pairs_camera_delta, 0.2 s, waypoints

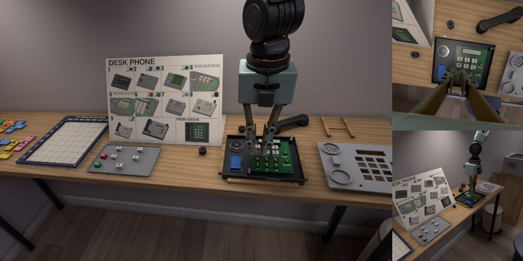R 176 45 639, 9 78 61, 98 4 -20, 17. Camera 520, -11 -79 -61

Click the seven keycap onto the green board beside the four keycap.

position x=+1 y=+3 z=+2 rotation rx=-0.2 ry=+0.5 rz=-0.6 grip=-17
